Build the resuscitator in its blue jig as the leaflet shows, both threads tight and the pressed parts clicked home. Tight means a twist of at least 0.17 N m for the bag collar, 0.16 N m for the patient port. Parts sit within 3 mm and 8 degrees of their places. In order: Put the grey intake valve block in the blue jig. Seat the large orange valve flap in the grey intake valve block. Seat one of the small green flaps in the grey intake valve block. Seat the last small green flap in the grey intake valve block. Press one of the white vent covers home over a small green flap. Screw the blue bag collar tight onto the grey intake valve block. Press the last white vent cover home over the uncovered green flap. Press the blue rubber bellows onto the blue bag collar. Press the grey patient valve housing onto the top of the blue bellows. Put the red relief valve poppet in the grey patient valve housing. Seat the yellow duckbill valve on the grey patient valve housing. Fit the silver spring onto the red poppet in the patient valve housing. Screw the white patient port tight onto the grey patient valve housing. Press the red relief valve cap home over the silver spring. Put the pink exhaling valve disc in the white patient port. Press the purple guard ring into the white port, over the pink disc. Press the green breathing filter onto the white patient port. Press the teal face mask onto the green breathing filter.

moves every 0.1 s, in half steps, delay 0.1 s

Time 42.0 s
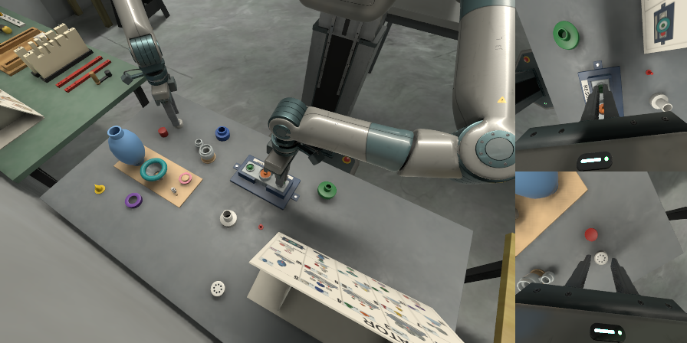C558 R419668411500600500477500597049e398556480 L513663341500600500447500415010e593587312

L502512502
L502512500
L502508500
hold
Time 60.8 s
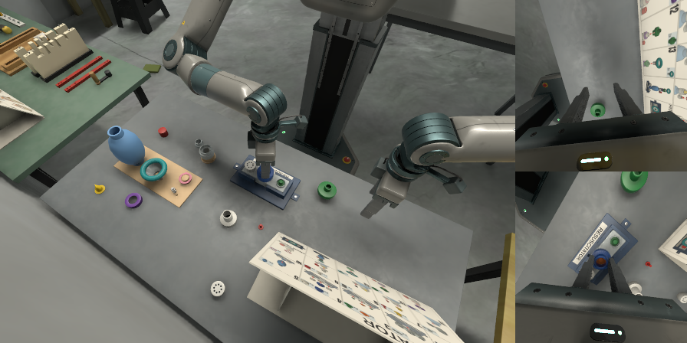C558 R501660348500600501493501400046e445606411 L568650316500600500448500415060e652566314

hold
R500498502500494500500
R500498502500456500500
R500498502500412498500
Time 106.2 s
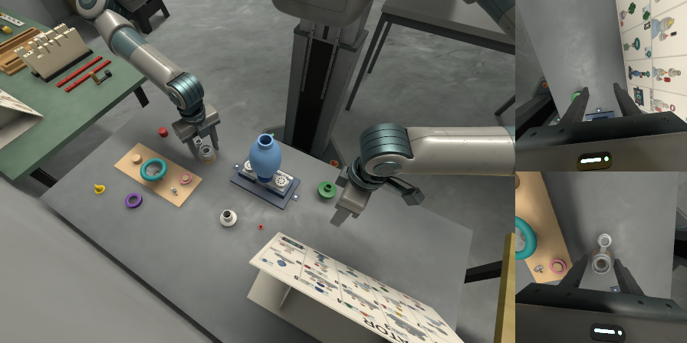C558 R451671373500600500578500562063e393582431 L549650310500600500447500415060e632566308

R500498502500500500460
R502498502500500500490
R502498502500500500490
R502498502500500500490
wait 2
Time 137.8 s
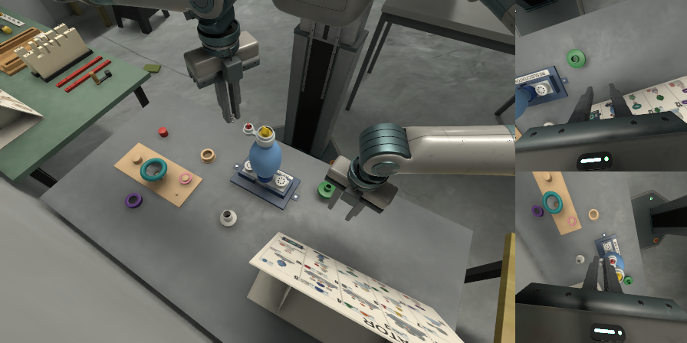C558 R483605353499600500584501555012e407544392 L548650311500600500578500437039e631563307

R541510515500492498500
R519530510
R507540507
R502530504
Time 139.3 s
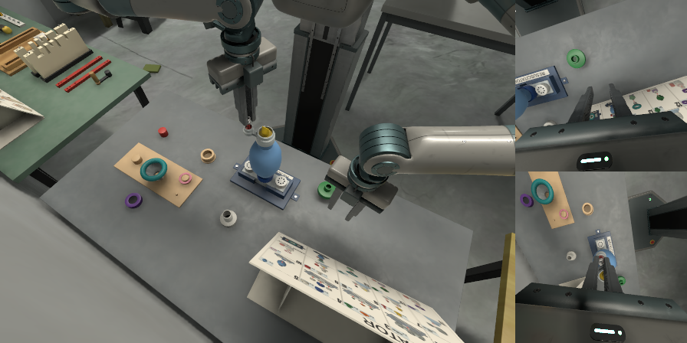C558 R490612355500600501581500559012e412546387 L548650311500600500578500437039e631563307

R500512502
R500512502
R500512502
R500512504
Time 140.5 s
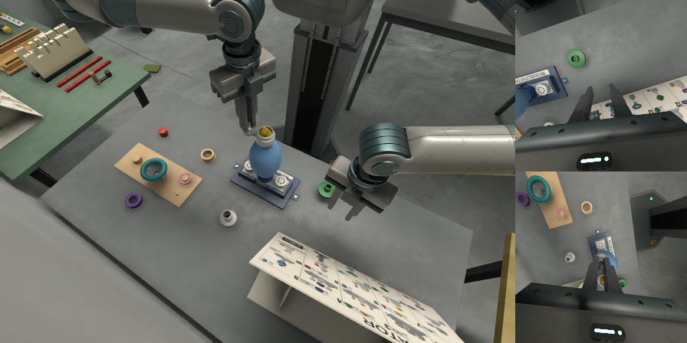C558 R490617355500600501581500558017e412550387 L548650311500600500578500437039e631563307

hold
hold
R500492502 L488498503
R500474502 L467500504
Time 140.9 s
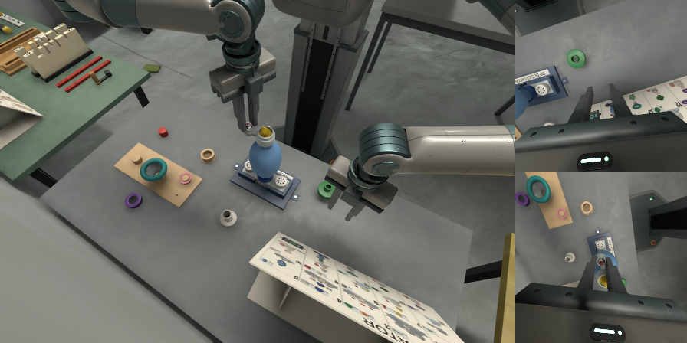C558 R490617355500600501581500558022e412550387 L548650311500600500578500437039e631563306

R491462507500498500500 L435504505498498500500
R476460513500496500500 L403506507498496500500
R453476527500492500500 L380508509500494500500
R425500540500490500500 L368508510500492500500e368530471
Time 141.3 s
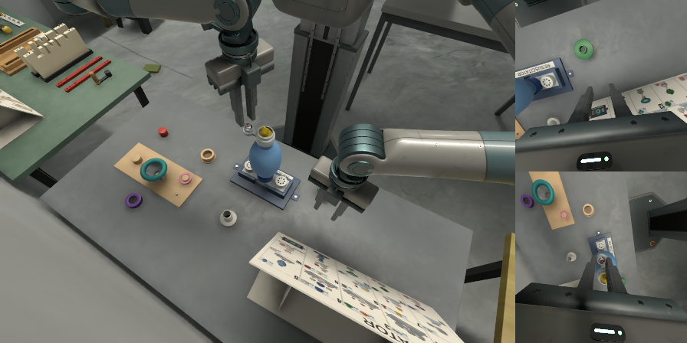C558 R488612356500600501580500560022e411547388 L537651311500600500579500438039e622566304

R403522554500486500500 L362510509e366526477
R393538561500482500500 L362510509498494502500
R390550562500480500503 L364512511498494502500
R388556562500480500500 L364512509498492502500
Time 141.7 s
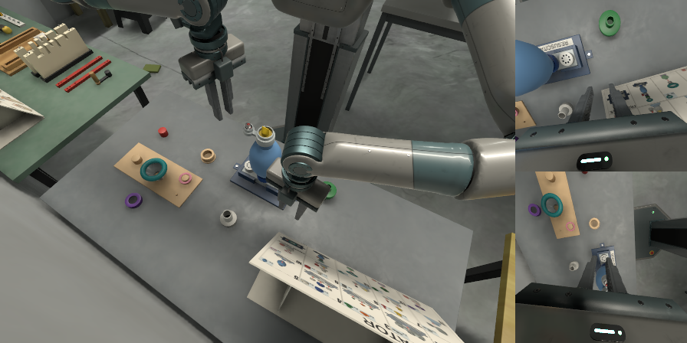C558 R472615364500600500575500566023e399548401 L514653313500600500581500441039e600571300

R389560560500482500505e431524629 L364514509500492502500
R391562560500482500500e439522632 L364516509500492500500
R393564559500482500505e449518629 L368518508500494500500
R395566559500480500500e458516628 L378520509498494502500
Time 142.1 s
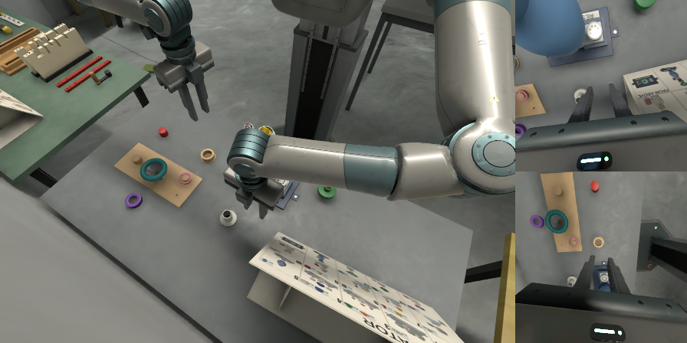C558 R453626375500600500567500574035e387552423 L491656314501600501584500445039e577576301

R395568557500480502506 L401522507
R395570557500480502500 L427524504498496502500
R397572557500482502500 L458520501
R399574555500482500500 L480512500
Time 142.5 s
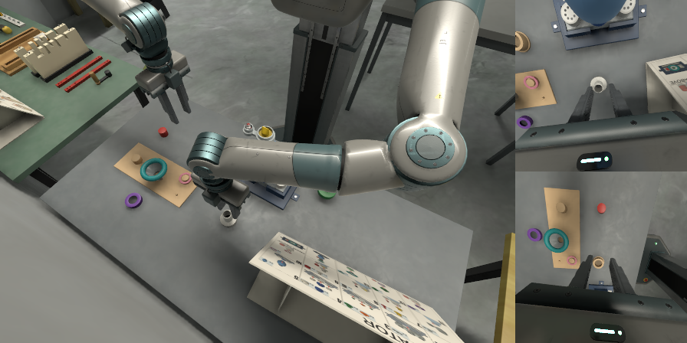C558 R433640386500600500557500582041e380556450 L473660315501600500585499448039e557579306

R402576553500482500500
R402580553498480500500
R408582550498480502503e500508574
R417584545498482502500e502508555
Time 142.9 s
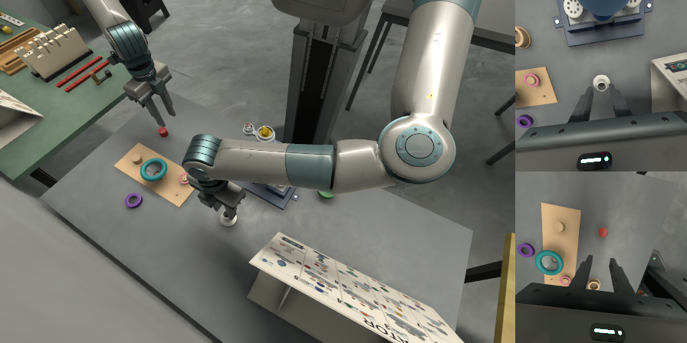C558 R418652394501600500548499588041e380557463 L472661315500600500585500448039e556579307

R434578537500486502500
R455568525
R476548513500496502500
R491524507
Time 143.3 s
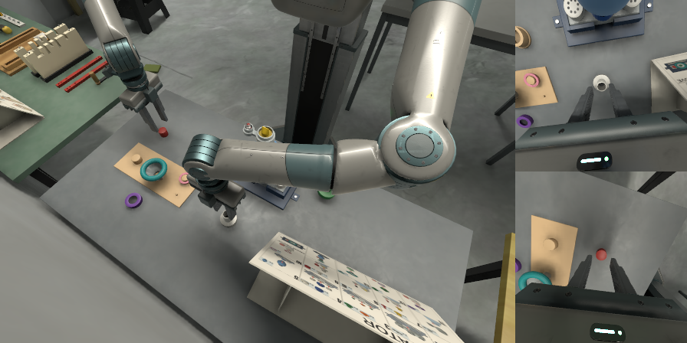C558 R407666400500600500541500591044e380560471 L472661315500600500585500448039e556579307

hold
hold
R502498500
hold
hold
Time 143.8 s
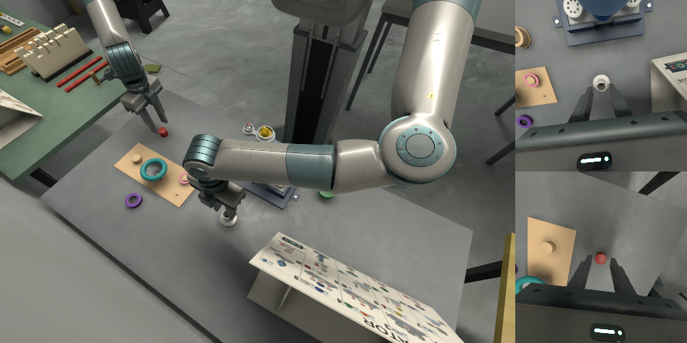C558 R406667400500600500541500591044e380560471 L472661315500600500585500448039e556579307

hold
R504498498
R506496499 L504498500
hold
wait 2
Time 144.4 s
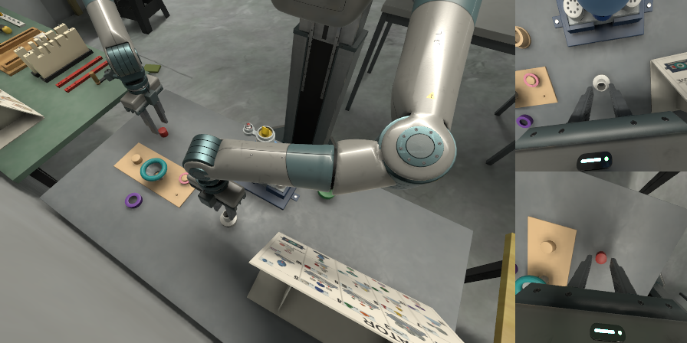C558 R407667400500600500541500591044e380560471 L473661315500600500585500448039e556579307

R502498500 L504518500
L504538502
L504548502
L502540502
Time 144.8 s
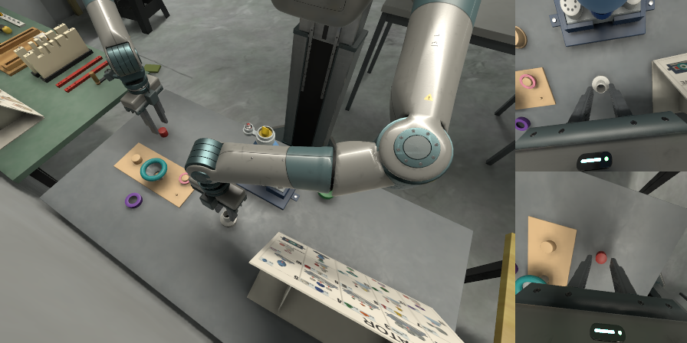C558 R407667400500600500541500591044e380560471 L473665315500600500585500448039e556580307

L504528502
L504516502
hold
L502502500
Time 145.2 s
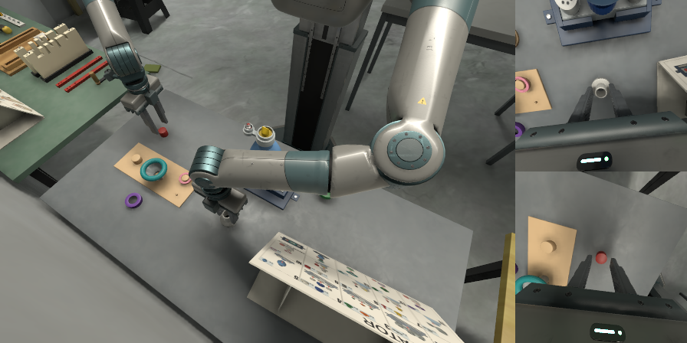C558 R407667400500600500541500591044e380560471 L473670316500600500585500448039e556583309

hold
L502498500500500500461
L502498500
hold
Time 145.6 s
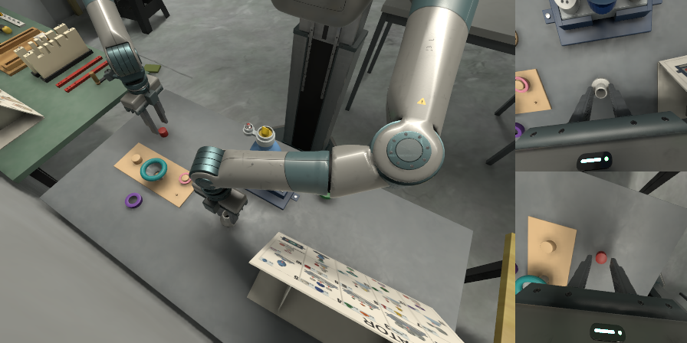C558 R407667400500600500541500591044e380560471 L473670316500600500585500448025e556584309

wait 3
L502476502500498502500
L504450502500494502500
L507414507500484502500
L513390511500474500500
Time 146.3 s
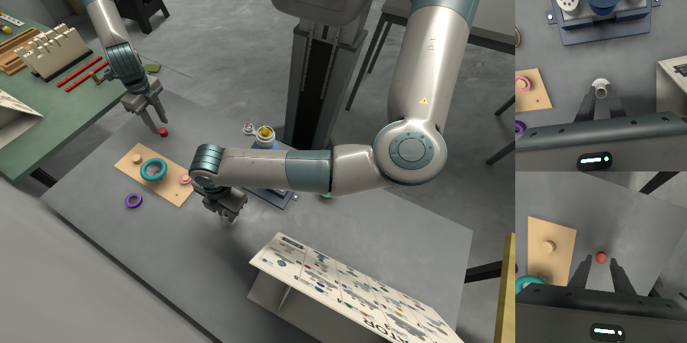C558 R407667400500600500541500591044e380560471 L473665316499600500586500450025e557581307

L516376518502466498500
L520370522502462498500
R502498500 L523368527502462498500e509442477
L527368529500460498500e509440477
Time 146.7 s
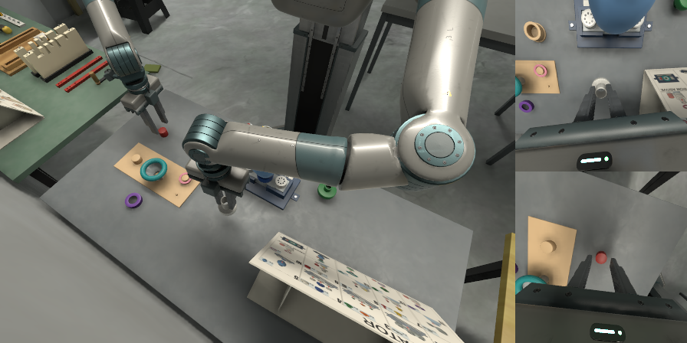C558 R407667400500600500541500591044e380560471 L475645318499600500594501467025e560572303

L530368534500462498500
L534370538502460498500
L538372542502462498500
L541376547502462498500e508418481
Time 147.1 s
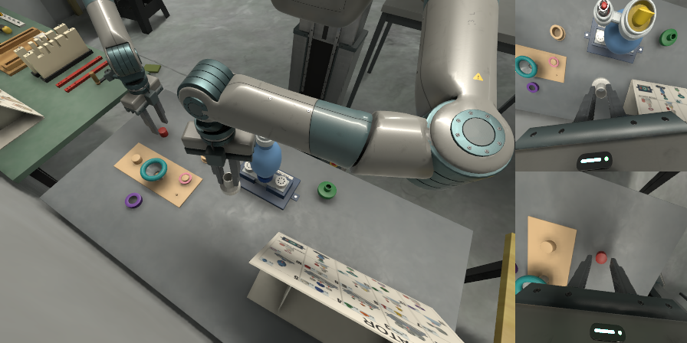C558 R407667400500600500541500591044e380561471 L480623324499600499599501490025e562563300

L546380553500462498500e508404481
L552386558502460498500e514390481
L559402567502462498500e513402487
L564420574502462498500
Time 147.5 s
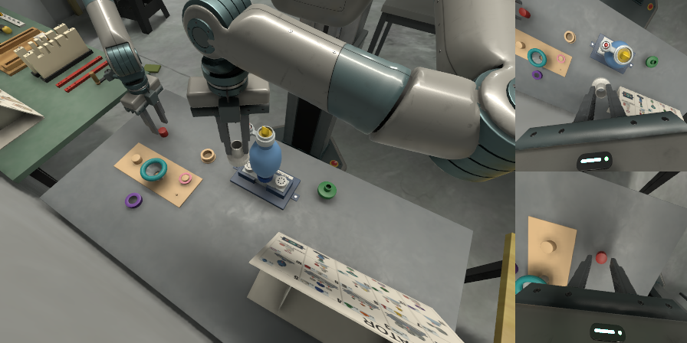C558 R407667400500600500541500591044e380560471 L486605331499600499600501509025e564550297

L564454576502466498500
L561486571502470498500
L550520556502478498500
L536542542502484498500
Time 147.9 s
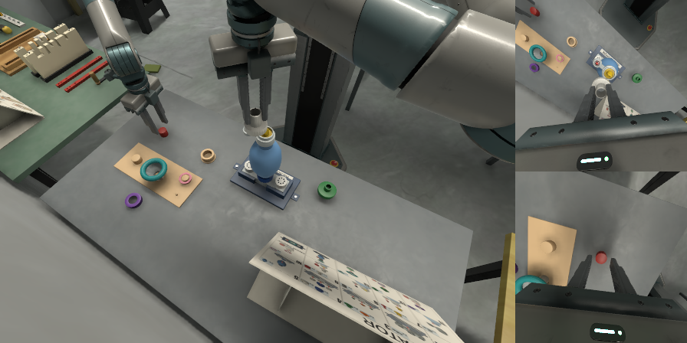C558 R407667400500600500541500591044e380561471 L498596344499600499595501531025e566541296

L521550525
L511548513
L506532505
hold
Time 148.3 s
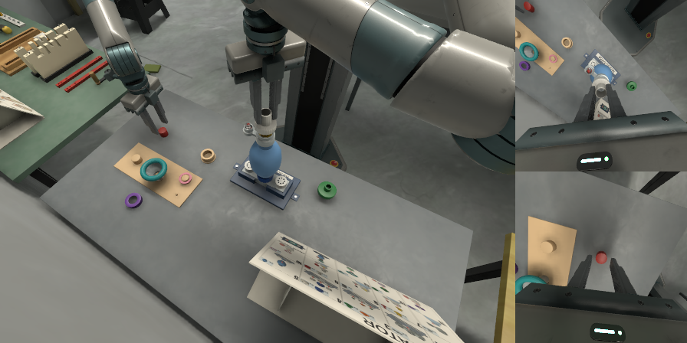C558 R407667400500600500541500591044e380561471 L501603348500600500593500536025e567546296

hold
hold
hold
L502500500
L502504500
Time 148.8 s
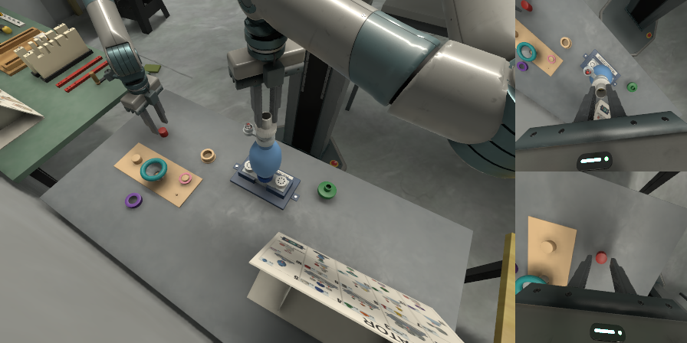C558 R407667400500600500541500591044e380561471 L501605348500600500593500536025e567548296

L502508500
L502510502
L502510502500500502500
L502508502
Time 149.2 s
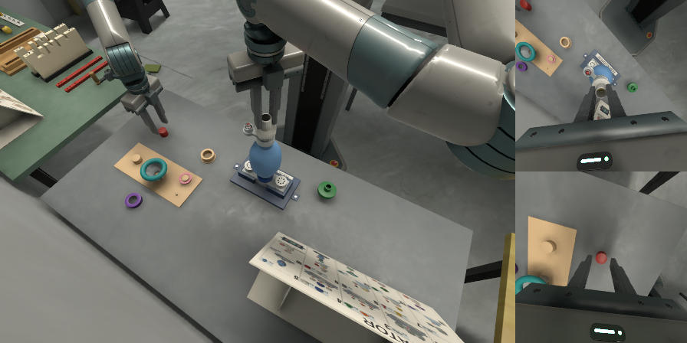C558 R407667400500600500541500591044e380561471 L501607348500600500593500536025e567549296

L504508500
L504508500
L504508500
hold
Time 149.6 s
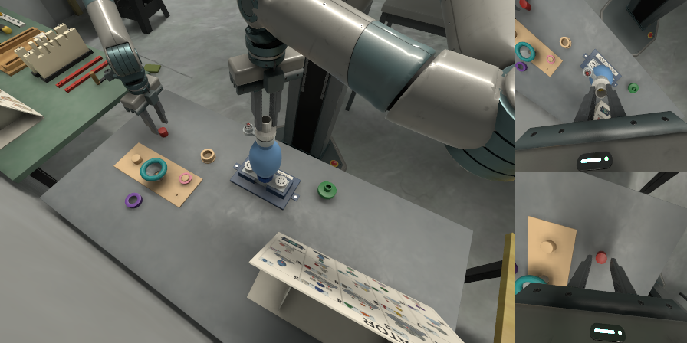C558 R407667400500600500541500591044e380561471 L501609348499600500593501536025e567550296

hold
L502502500500546500500
L502502500500592500500
L502502500500628500500
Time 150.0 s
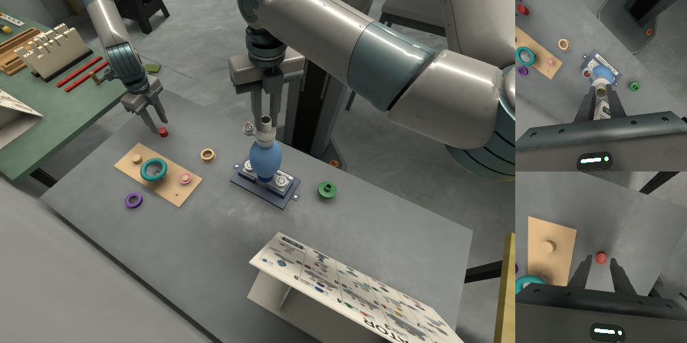C558 R407667400500600500541500591044e380561471 L501609348499600500599500515025e567550296

L502502500500640500500e498488500
L504502500498642500500
L504502500498642502500
L504502500500642502500
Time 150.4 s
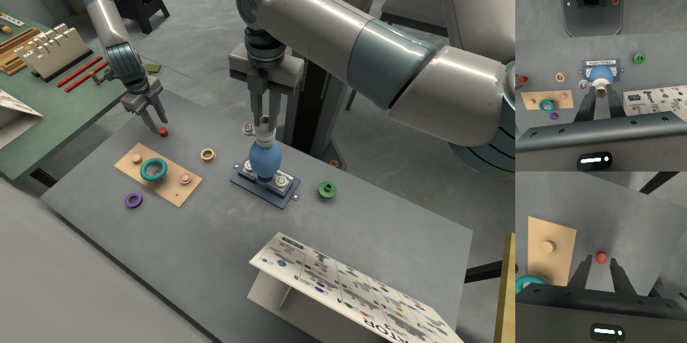C558 R407667400500600500541500591044e380561471 L501609348500600500585500447025e567548296

L502502500500644502500
L502502500498644500500
L502502500498644502500e502490498
L502502500500644502500
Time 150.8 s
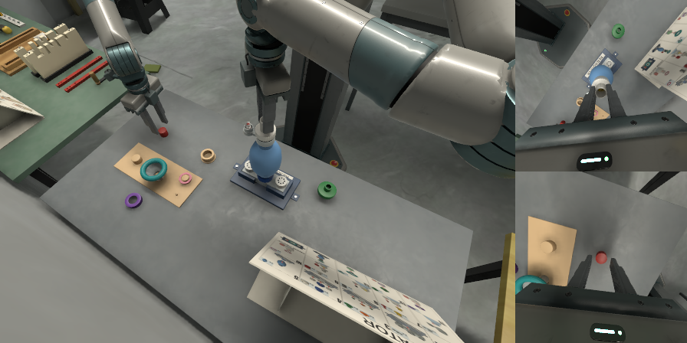C558 R407667400500600500541500591044e380561471 L501609348500600500518500402025e567548296

L502502500500642502500
L502502500500642502500
L502502500500644502500
L502500500500644502500
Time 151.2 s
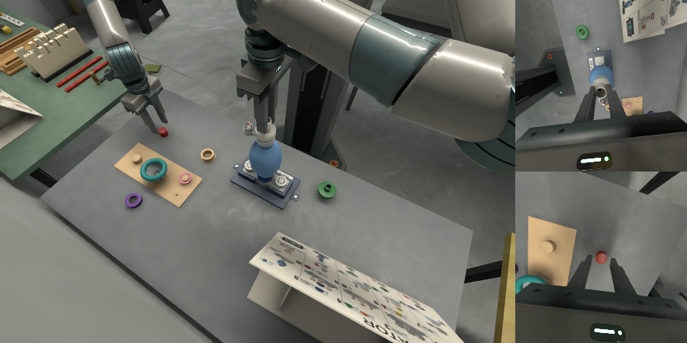C558 R407667400500600500541500591044e380561471 L501609348500600500440500420025e567546296

L502500502500644502500e500490500
L502500502500642502500
L502500502500642502500
L502500500500642502500
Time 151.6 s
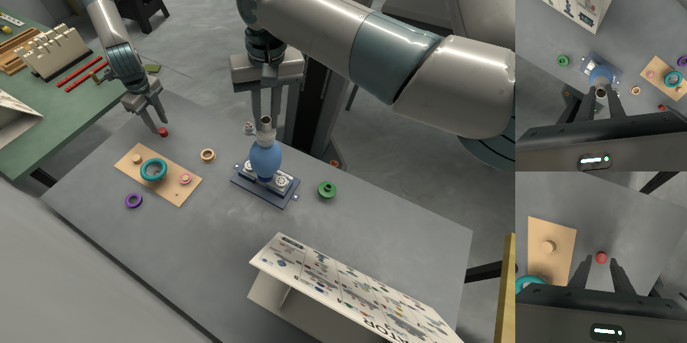C558 R407667400500600500541500591044e380561471 L501609348500600500400500502025e567544296

L502500500500642502500
L502500500500642502500
L502500502500642500500e502494498
L502500502500642500500
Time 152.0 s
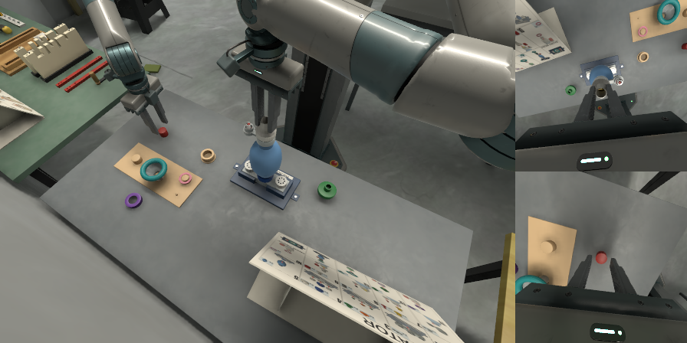C558 R407667400500600500541500591044e380561471 L501609348500600500434500575025e567544296

L502500502500642500500
L502500500500642500500
L502500500500638500500e502492498
L504500500500614500500
